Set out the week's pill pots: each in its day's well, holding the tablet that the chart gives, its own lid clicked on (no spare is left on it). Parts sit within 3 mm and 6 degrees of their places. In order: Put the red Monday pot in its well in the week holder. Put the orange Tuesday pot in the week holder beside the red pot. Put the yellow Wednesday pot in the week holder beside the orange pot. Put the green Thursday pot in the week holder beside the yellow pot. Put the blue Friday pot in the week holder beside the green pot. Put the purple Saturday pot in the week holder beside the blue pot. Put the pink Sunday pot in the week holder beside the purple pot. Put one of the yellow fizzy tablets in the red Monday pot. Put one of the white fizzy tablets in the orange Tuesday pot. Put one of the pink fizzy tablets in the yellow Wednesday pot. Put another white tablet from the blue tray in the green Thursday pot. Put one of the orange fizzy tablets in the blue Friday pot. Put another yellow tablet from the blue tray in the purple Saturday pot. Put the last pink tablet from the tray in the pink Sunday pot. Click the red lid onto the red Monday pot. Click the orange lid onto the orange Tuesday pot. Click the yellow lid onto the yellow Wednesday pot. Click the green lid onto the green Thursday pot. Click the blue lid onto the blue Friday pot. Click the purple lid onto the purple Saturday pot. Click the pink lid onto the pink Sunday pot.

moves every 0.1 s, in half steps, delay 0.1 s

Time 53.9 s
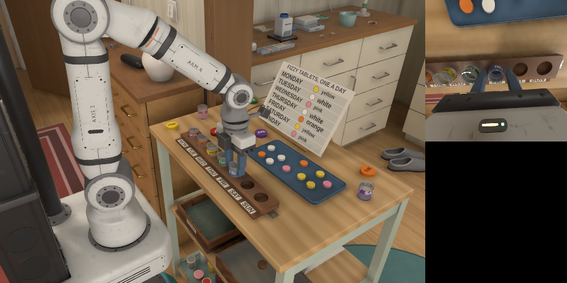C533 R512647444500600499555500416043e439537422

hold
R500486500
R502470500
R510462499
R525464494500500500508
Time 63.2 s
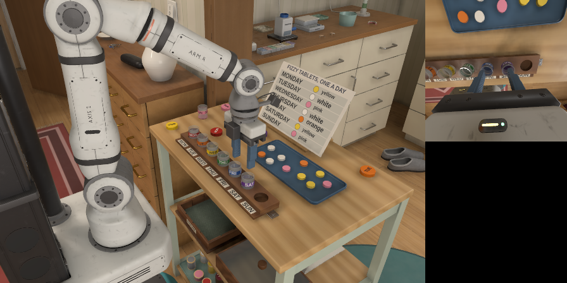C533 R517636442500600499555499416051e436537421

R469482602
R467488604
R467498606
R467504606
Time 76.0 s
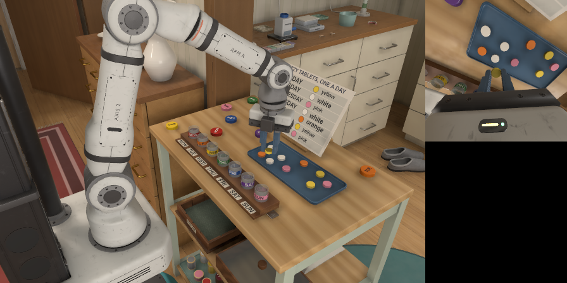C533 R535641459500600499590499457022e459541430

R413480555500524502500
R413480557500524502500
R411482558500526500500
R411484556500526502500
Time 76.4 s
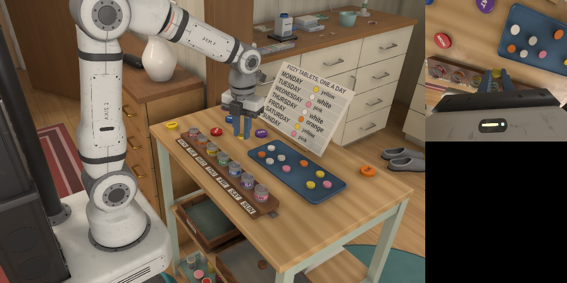C533 R516636471500600499581499442022e446538427

R411484558502526502500
R413486557502524502500
R411496558500524502500
R413510555500524502500
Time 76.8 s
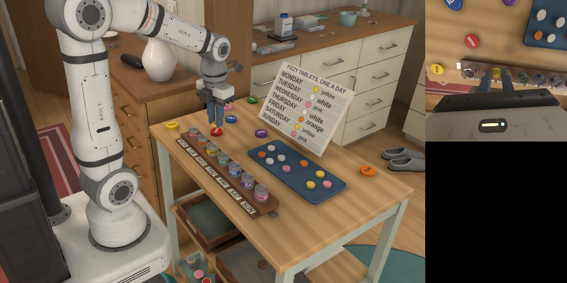C533 R498632483501600499569499427022e437537423

R424530550502524502500
R439542539502522502500
R463544524500514502500
R485536510
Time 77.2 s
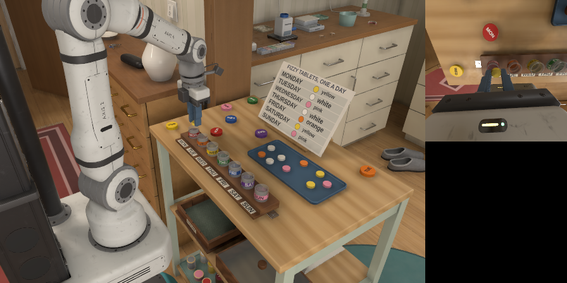C533 R483638492500600499556499417022e437537424

R498522502
hold
hold
hold
R500506502
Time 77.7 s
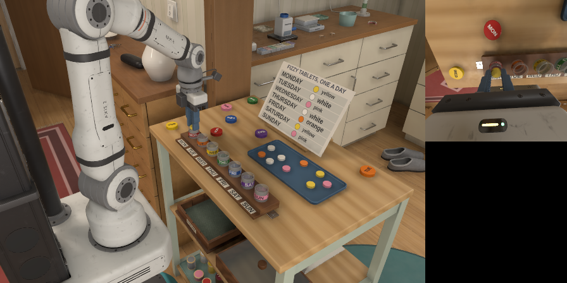C533 R482642493500600499555500417022e438537426

R500508502500502500510
R500508500500502500508
hold
hold
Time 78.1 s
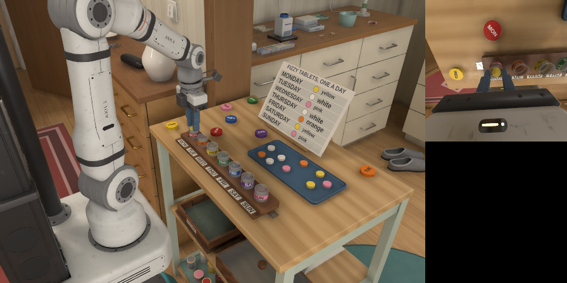C533 R482642493500600500554500416029e438537426

hold
hold
R506488499
R515470494500500500505
R546462483
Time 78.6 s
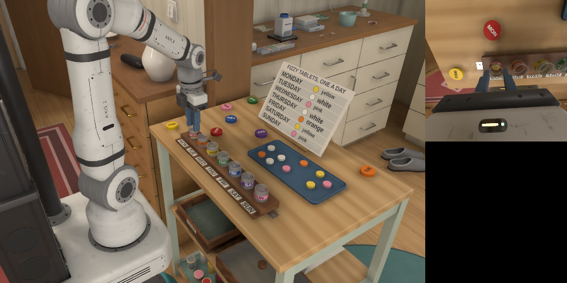C533 R483641493500600499554500416030e438537426

R577464472
R596476466
R602488463
R603502460
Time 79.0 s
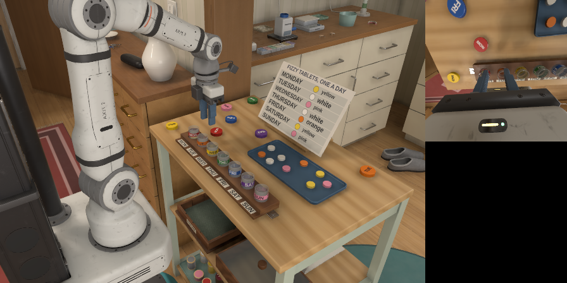C533 R497634488499600500554500416034e439537426

R605514458
R603524456
R601530457
R601534457
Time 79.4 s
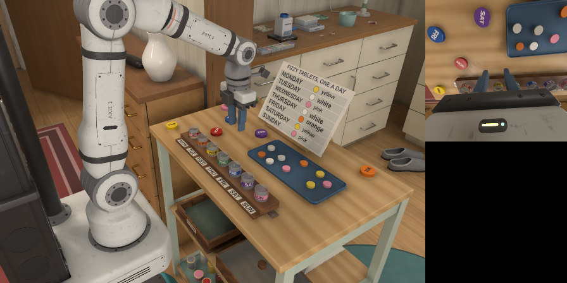C533 R518635479499600500554501416034e449539431

R601536457
R595538460
R586538465
R563532474
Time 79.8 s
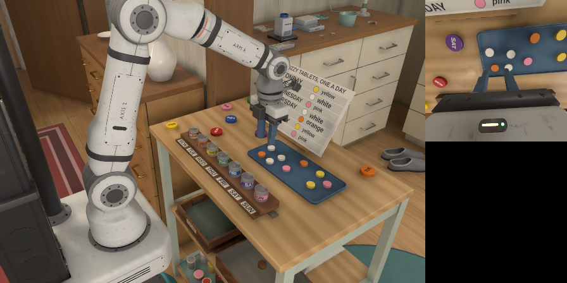C533 R539642470499600500554501416034e464543435

R538526484
R515516494
hold
hold
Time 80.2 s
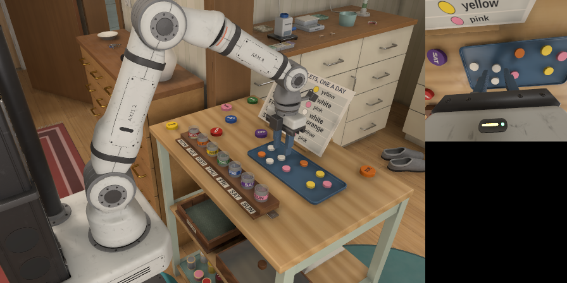C533 R548647466499600500554500416034e472546436

hold
R500512500
R500522500
R500528500
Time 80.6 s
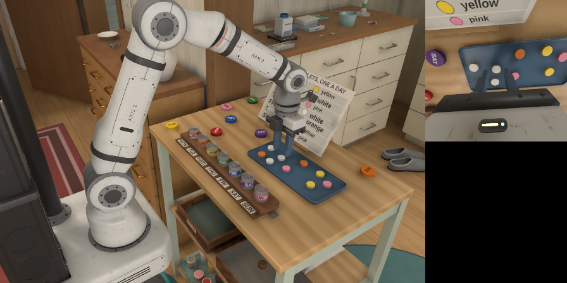C533 R548648466499600500554500416034e472546436

R500528498
R500522498
R500514500
hold
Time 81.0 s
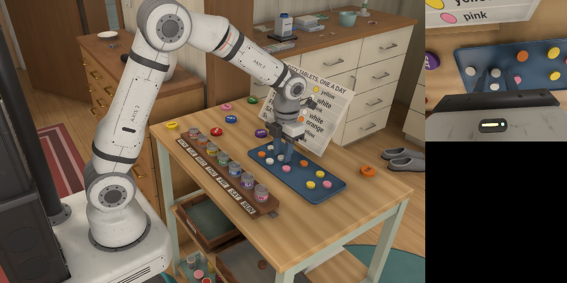C533 R548653466499600500554500416034e475547437

hold
R500502500500498500485
hold
hold
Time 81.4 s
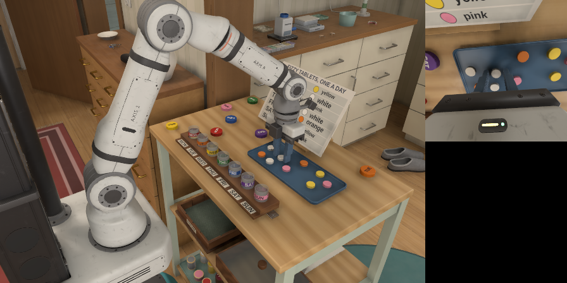C533 R548653466499600500555500417028e475547437

hold
hold
R500502500500500500496
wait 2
R500490500
R496476501
R473466506
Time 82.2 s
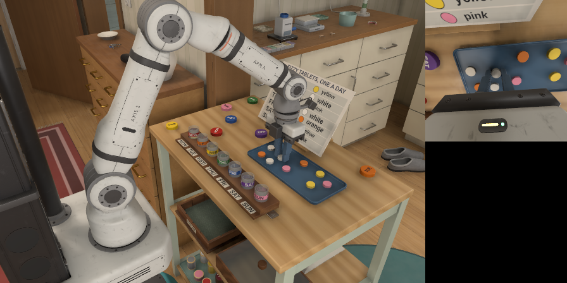C533 R548653466499600500555500417022e475547437

R447462514
R422460522
R408462524
R401464525
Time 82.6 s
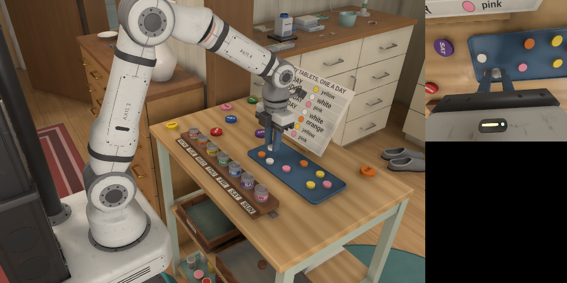C533 R538644469500600500555500417022e464543434

R399466527
R399470527
R399474527
R397482525
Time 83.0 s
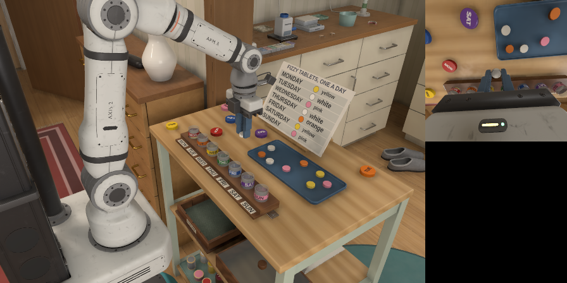C533 R517637474500600499555499417022e447538429

R396496523
R406516520
R421534516
R453540509
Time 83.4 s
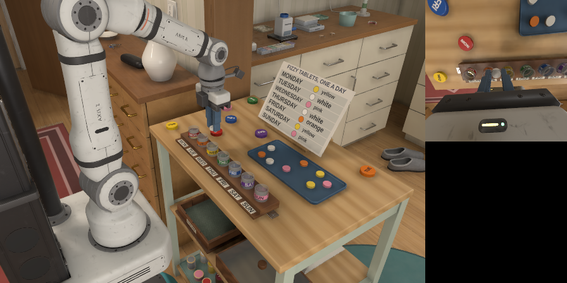C533 R496635479500600499555499417022e436537422

R480534503
R498522500
hold
R500502500
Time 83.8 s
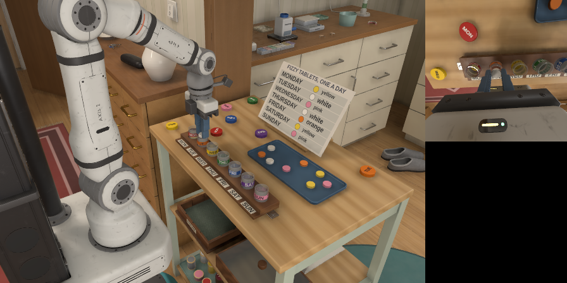C533 R490642481500600500555500417022e435537422

hold
R500502502
R500506502
R500508502500502500510
